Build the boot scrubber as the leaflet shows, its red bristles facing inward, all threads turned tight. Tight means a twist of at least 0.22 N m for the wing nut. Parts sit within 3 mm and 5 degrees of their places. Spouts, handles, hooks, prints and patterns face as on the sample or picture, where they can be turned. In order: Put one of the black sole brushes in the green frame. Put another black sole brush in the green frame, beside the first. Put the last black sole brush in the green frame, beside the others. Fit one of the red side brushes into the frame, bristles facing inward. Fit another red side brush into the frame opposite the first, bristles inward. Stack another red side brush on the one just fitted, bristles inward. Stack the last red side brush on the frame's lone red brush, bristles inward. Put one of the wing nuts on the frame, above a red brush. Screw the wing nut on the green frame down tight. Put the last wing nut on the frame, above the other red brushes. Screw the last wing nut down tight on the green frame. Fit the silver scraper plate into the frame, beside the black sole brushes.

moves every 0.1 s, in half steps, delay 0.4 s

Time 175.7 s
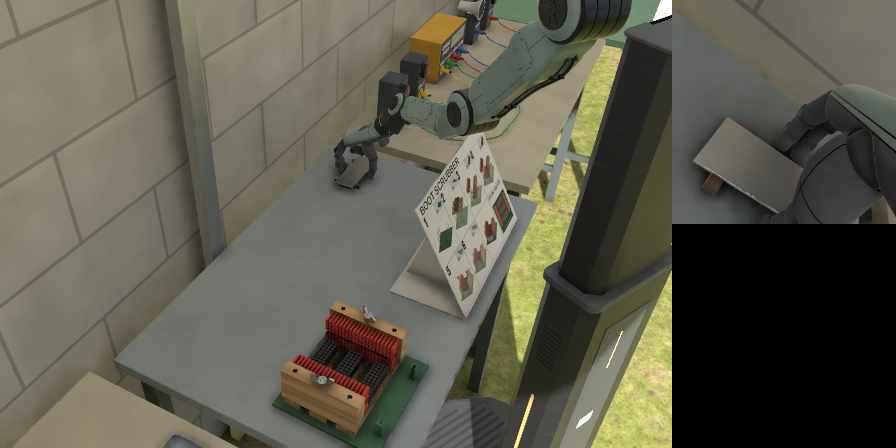C539 R518772655499600501412498547068t519513649i531600650m508599650r486549579e577677574

Rt501516498i499492499m500492498
Rt501514498r500500496
Rt501515498i499491499m500491499r500500497
Rr500500497
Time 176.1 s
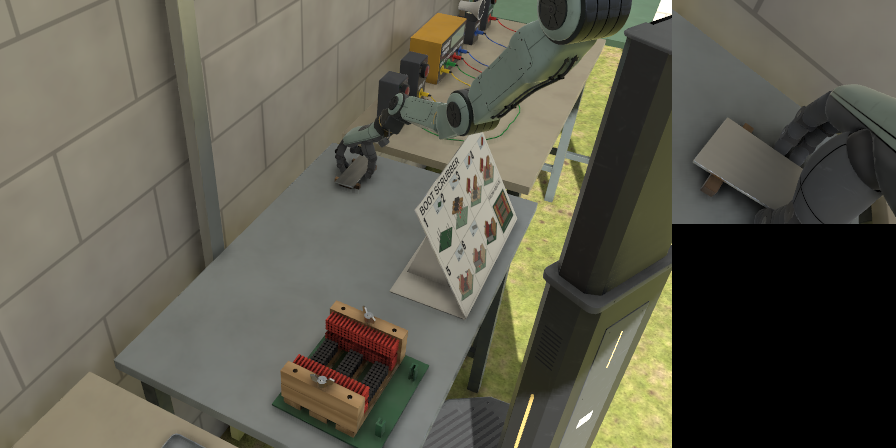C539 R518772655499600501412498547055t519519649i531594650m508594650r486549578e577677574

Rm500492499r500501497
Rr500501497
hold
Rr500501497
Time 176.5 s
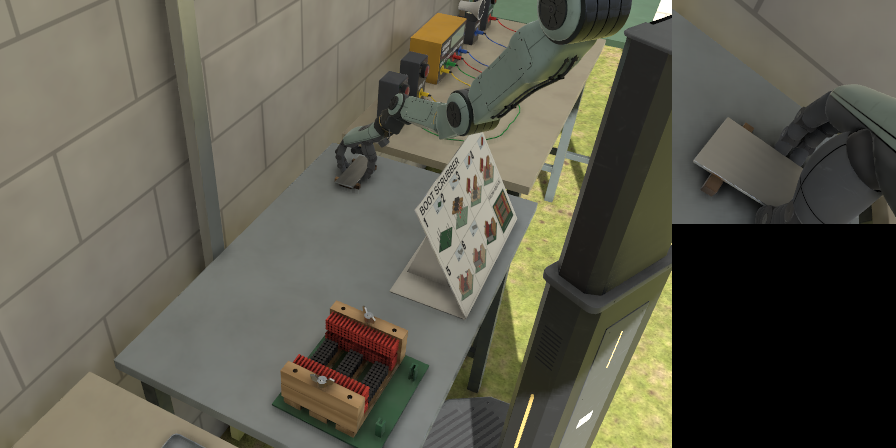C539 R517772655498600501412498547053t519520649i530592650m508593650r487549574e577677574

hold
hold
R500490500r500501498
R500478500
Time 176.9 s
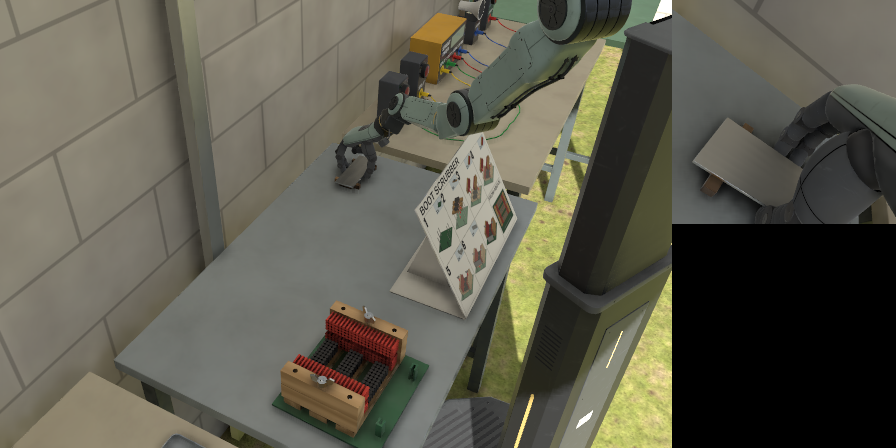C539 R517772655498600501412498547053t519520649i530592650m508592650r486550570e577677574

R499454498499498503500
R497432493
R491414480497494504500
R484408466495490504500
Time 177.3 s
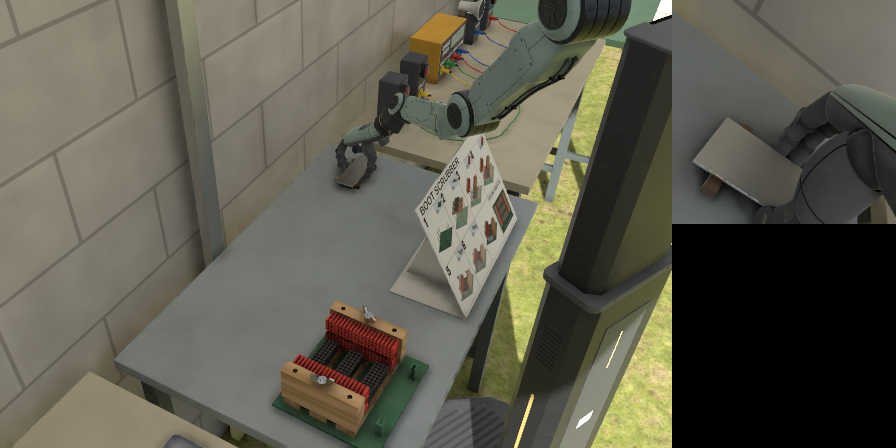C539 R517770655498600501412498547053t519520649i530592650m508592650r486551568e578678572

R476414449494486505500
R468420431489484505500
R459428417489484505500
R456440410492486506500
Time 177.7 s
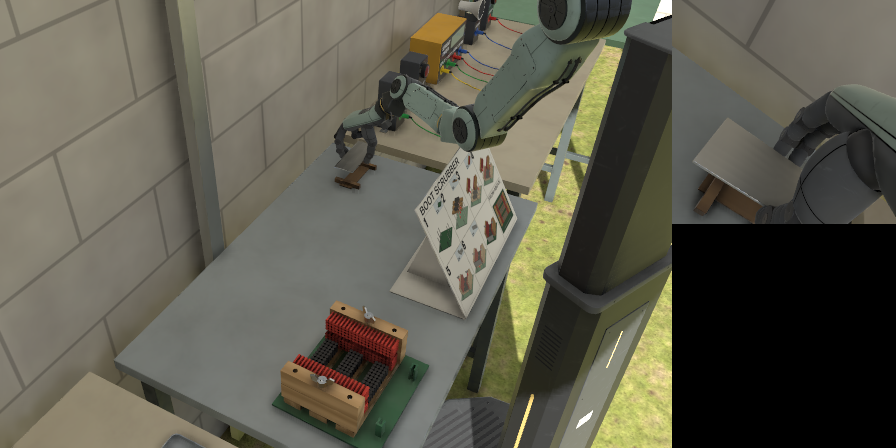C539 R515752651496600499410496543053t520520649i530592650m508592650r486551567e581683564

R454454402494492507500
R452462397497496508500
R451470395502500508500
R451476395504504509500
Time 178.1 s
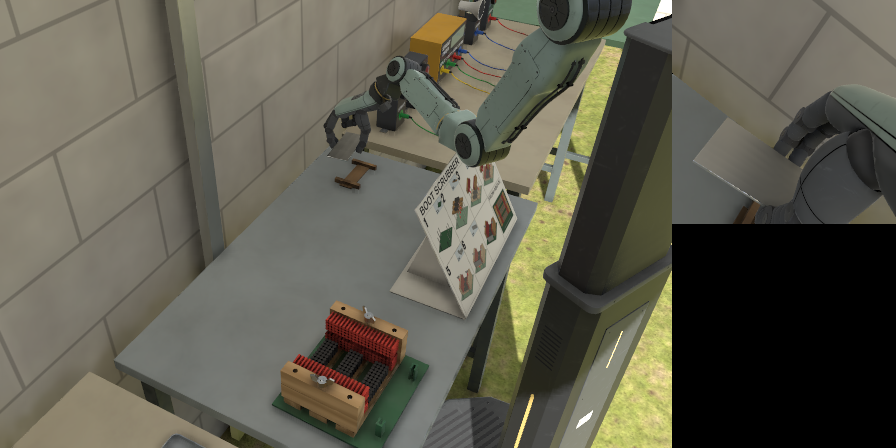C539 R507737633492599493406495533053t519520649i530592650m508592650r486551567e581688556

R452484392506508508500
R453488390509512509500
R455488393511514510500
R458486400514516511500
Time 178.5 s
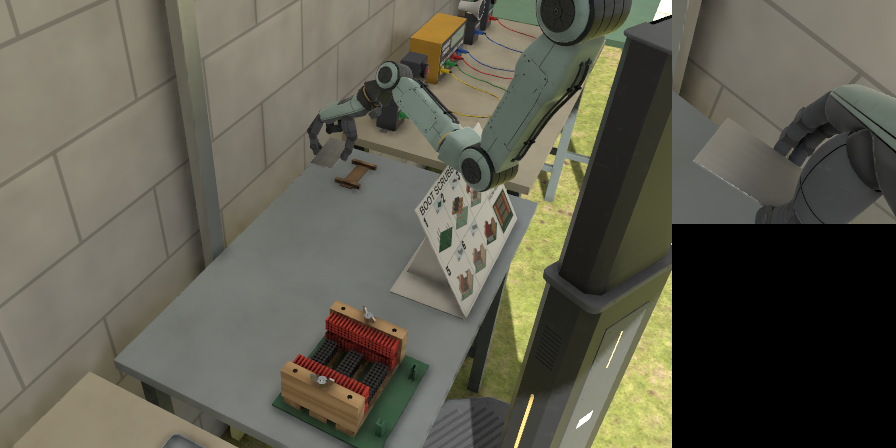C539 R496730610486599495406489533053t519520649i530592650m508592650r486551567e584693540

R461484408513516509500
R462478409512512507500
R467476425508508507500
R477480451504504505500
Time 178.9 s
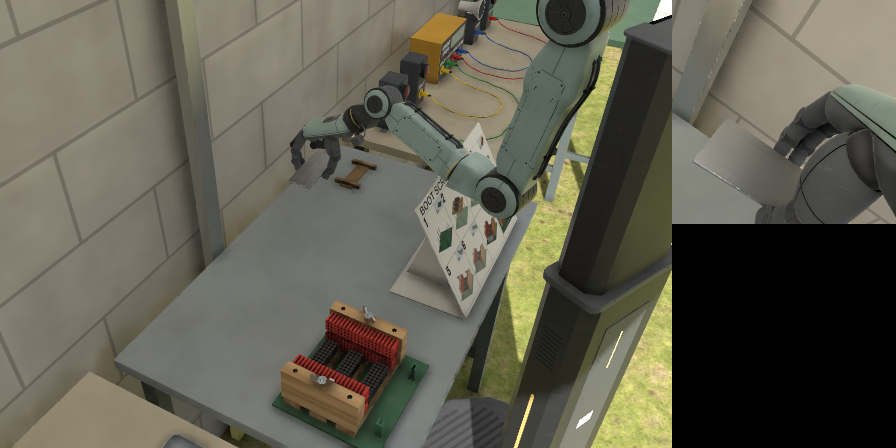C539 R486727587480598506412479542053t519520649i530592650m508592650r486551567e592697524

R488488475502502504500
R496494491
hold
hold
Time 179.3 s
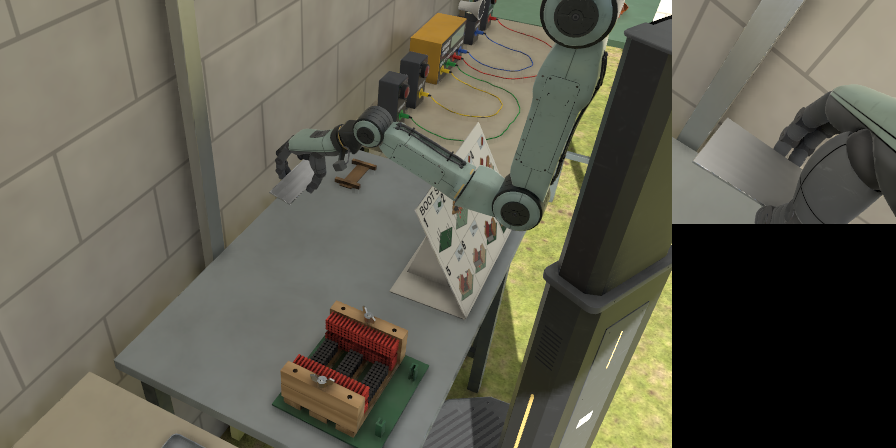C539 R479723572476596515416472546053t520520649i530592650m508592650r486551567e596697519

hold
B498500500
B491500500
B481500500
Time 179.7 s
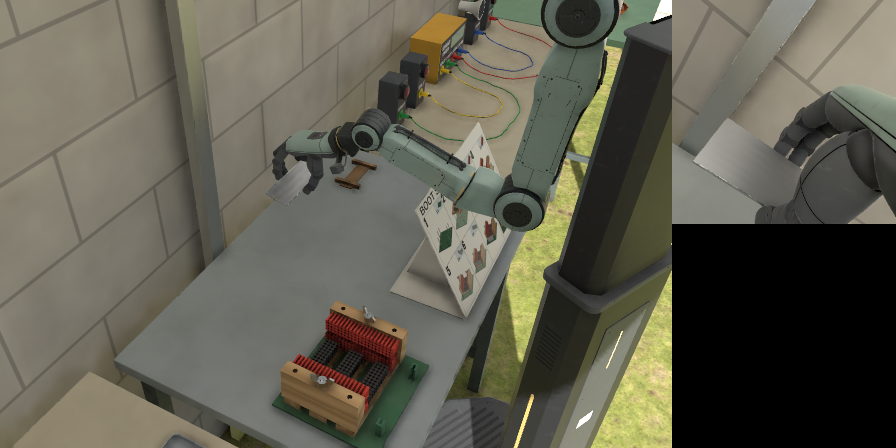C539 R478722570475596515416471546053t520520649i530592650m508592650r486551567e596697519

B471500500
B462500500
B454500500
R503496496t500516497i500493499 B448500500
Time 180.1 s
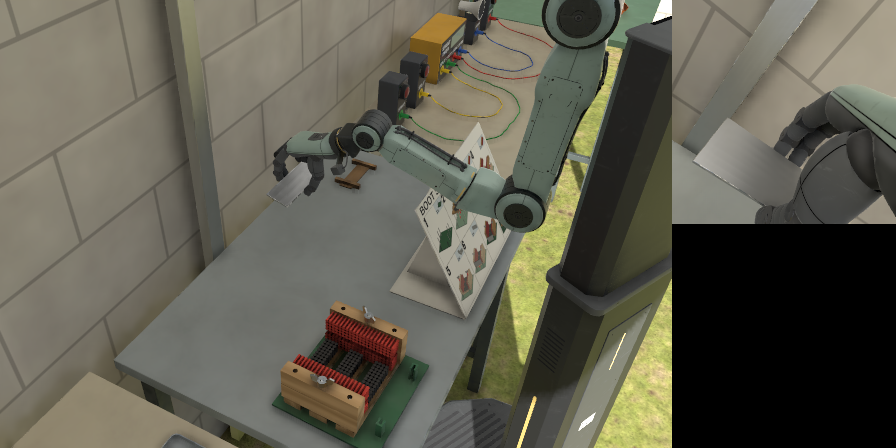C539 R480723568476596515416471547053t520520649i530592650m508592650r486551567e599697516

B445500500
B443500500
B444500500
B445500500
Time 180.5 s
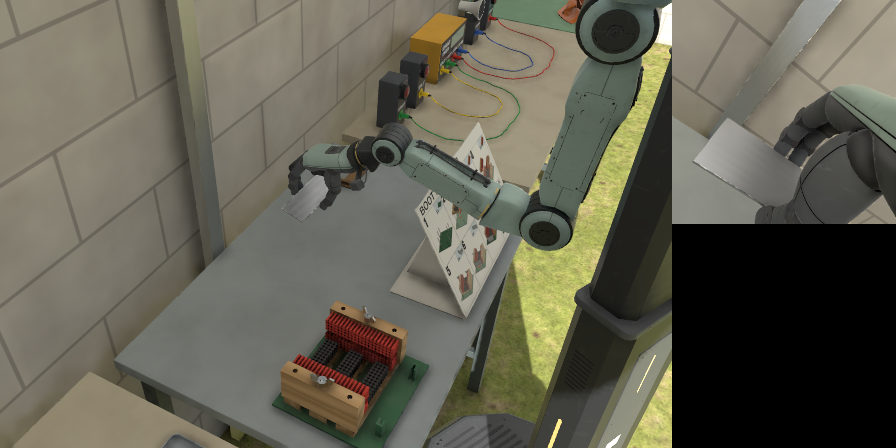C539 R492722551475596515416471546053t520520649i530592650m508592650r486551567e610697499

B449500500
B456500500
B464500500
B472500500
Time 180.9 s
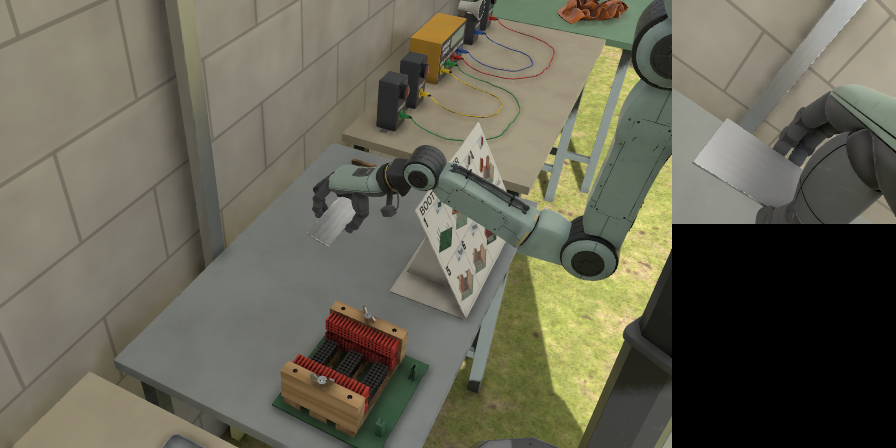C539 R506722530475596515416471546053t519520649i531592650m508592650r486551567e624697479

B482500500
hold
hold
hold
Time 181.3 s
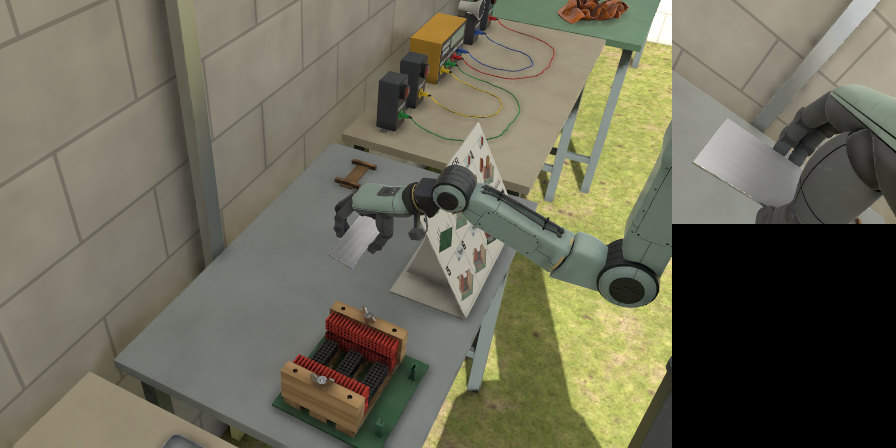C539 R516722516475596515416471546053t519520649i531592650m508592650r486551567e634697465

hold
hold
hold
R502498486
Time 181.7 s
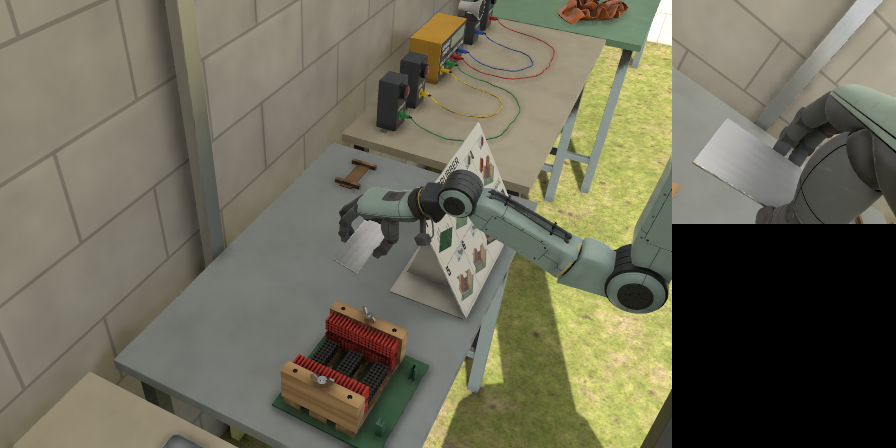C539 R516723515475596515416471546053t519520649i531592650m508592650r486551567e635697464

R503504472501498497500
R501510446507490497500
R504514419513484499500t502516498m499492498
R508518399515482500500
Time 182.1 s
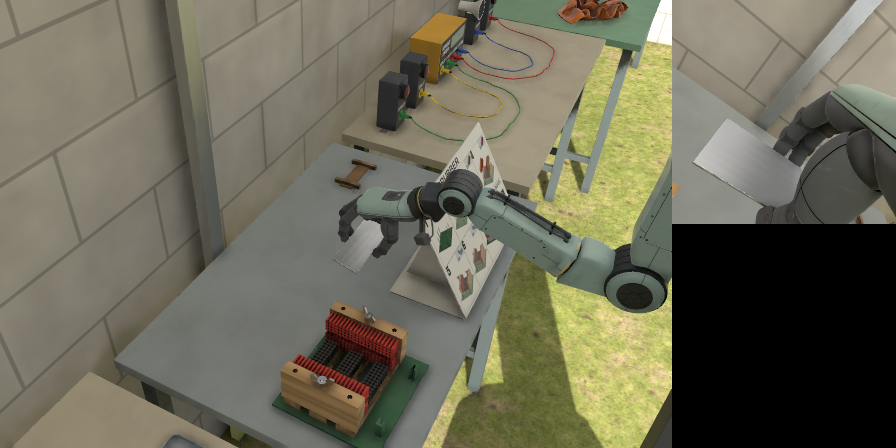C539 R517722514475596515416471546053t519520649i531592650m508592650r486551567e636697463

R507522391514482498500
R507526391508486494500
R506528394498494490500
R506532398486504484500
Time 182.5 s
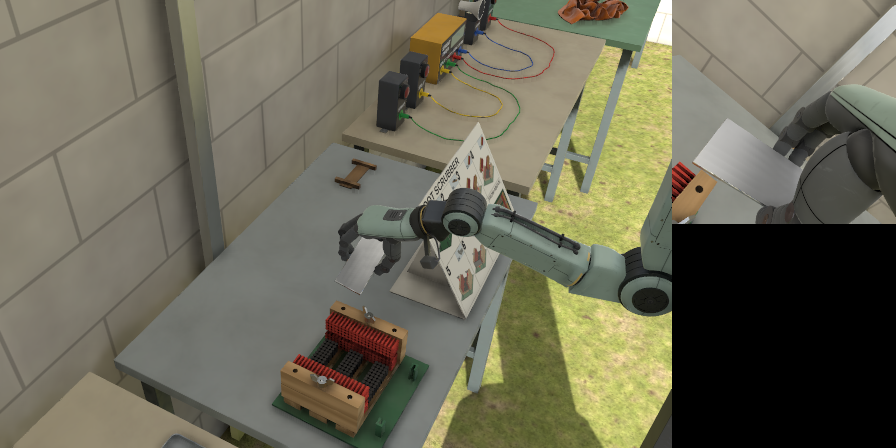C539 R517726498475595521412469535053t520520649i531592650m508592650r486551567e643697461

R506534404478514481500
R507534420474518481500
R507538435472520482500
R504538456474518488500
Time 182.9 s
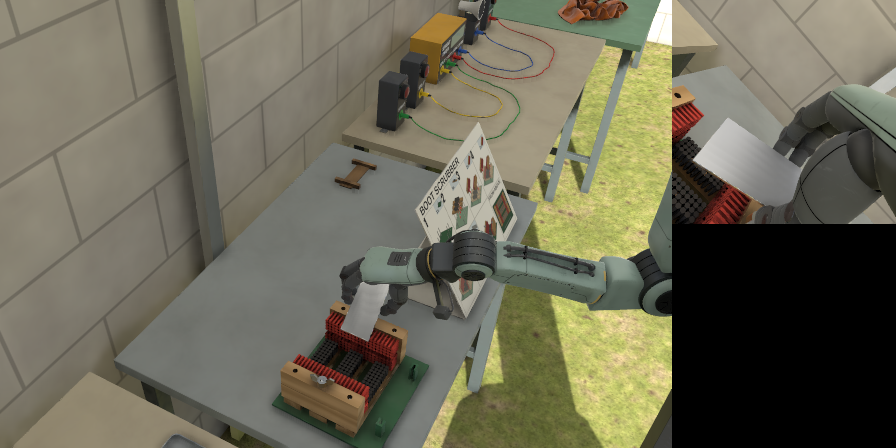C539 R519732474481596520408476531053t520520649i531592650m508592650r486551567e644697462

R502536475482512491500
R502526490491506495500
R503516496
R502508499498500501500
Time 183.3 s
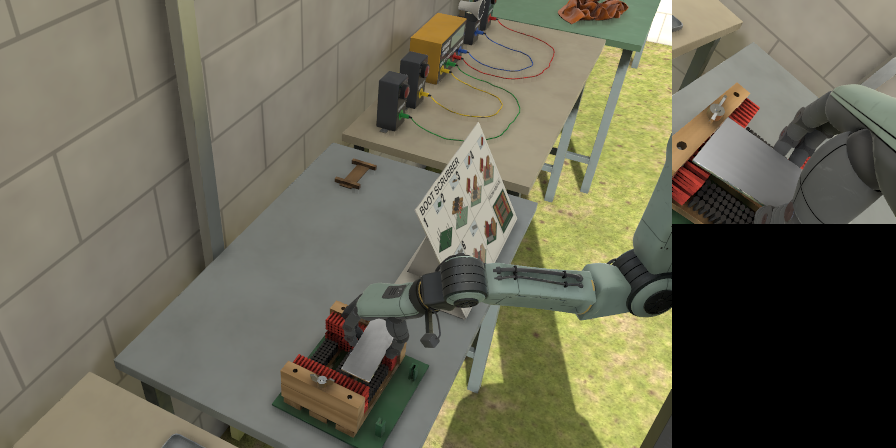C539 R521741458495600503412494547053t520520649i531592650m508592650r486551567e637697461

hold
hold
hold
R499504503499498498500t500516498m500493498
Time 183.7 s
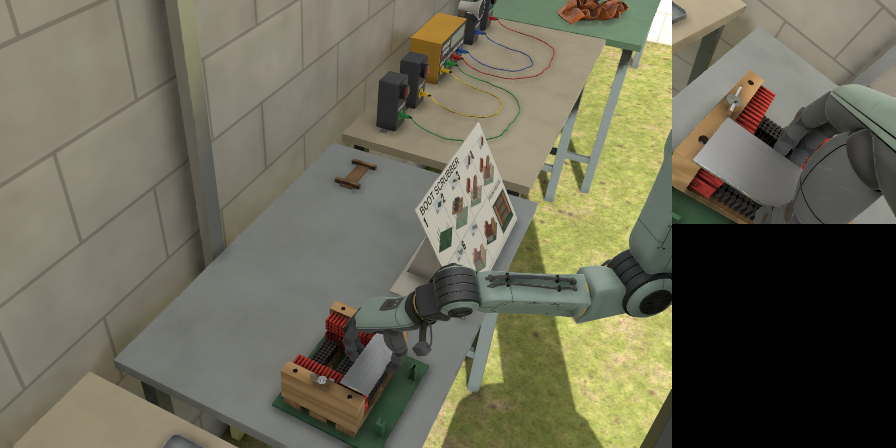C539 R521746457497600499413498550053t520520649i531592650m508592650r486551567e636697461

R498512505t500512498i500495499m500495498
R498516505501498497500t500504500i500498500m500498500
R499514503t501500500i500501500m500500501
Rt500499500m500501500
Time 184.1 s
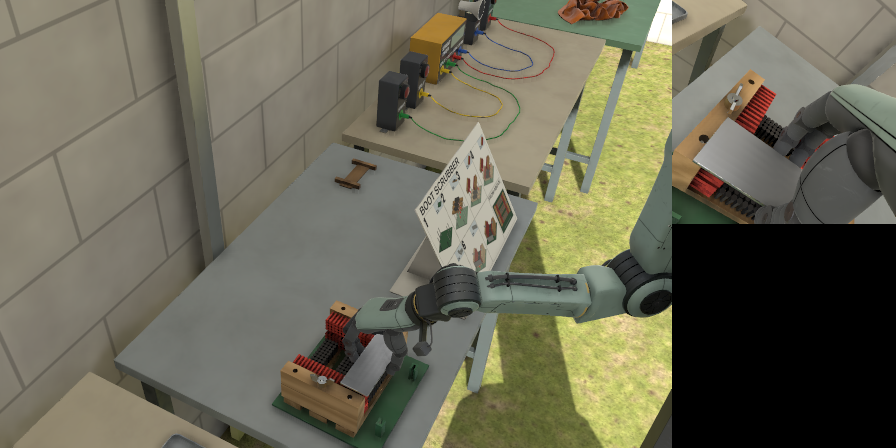C539 R521747457497600499413498549053t520520649i531592650m508592650r486551567e636697461

R500500500t500499500i500501500
Ri500501500m500501499
R502500499501500502500t500497500i500503500m500503500
R504500498508500512500t500494500i500506500m500506500r500499504
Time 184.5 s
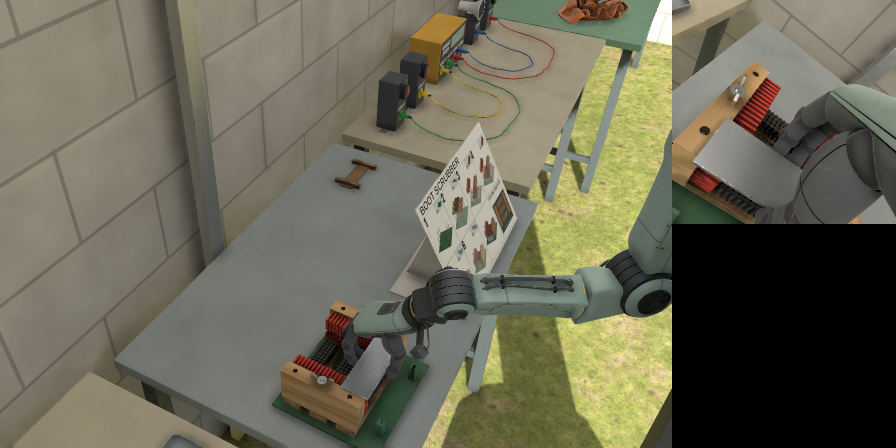C539 R521750458498600499413499548056t520518649i531593650m508593650r486551567e636697461

R507500497517502523500r500497507
R512502497520502528500t500497500r500497508
R510502498519500531500t500504500i500498500m500498500r500498509
R509504496518500534500t500506500i500495500m500495500r500500506
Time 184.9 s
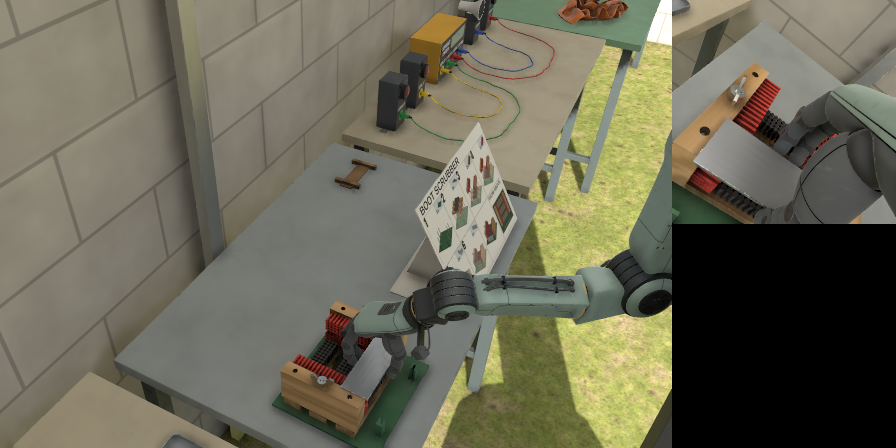C539 R521750458495600502413494548062t520515649i531596650m508597650r486551568e638697461

R511506495518500534500
R511506495518500534500t500504500i500495500m500495500
R511506495517500532500t500504500i500495500m500495500
R512506497519500531500i500495500m500495500
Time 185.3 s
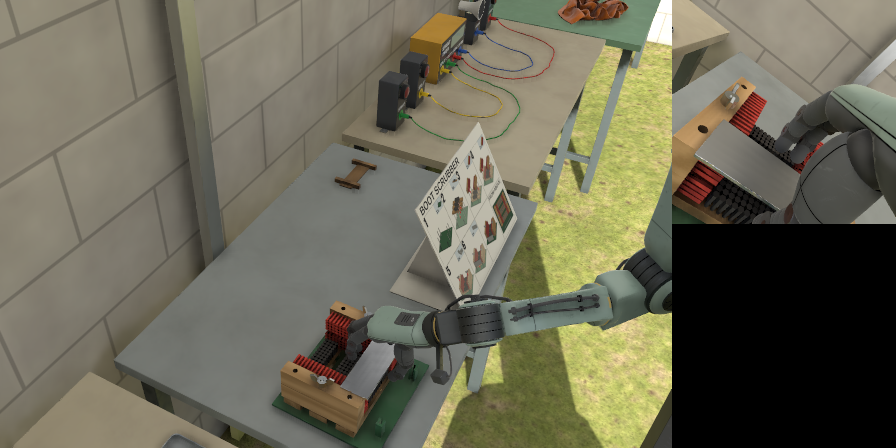C539 R522750458472594516418467546063t520516649i531597650m508597650r487548579e647697464

R510506498520500533500t500504500i500495500m500495500
R509508496518500534500t500504500i500494500m500495500
R509508496517498532500t500504500i500494500m500495500
R507506497517500532500t500504500i500494500m500495500
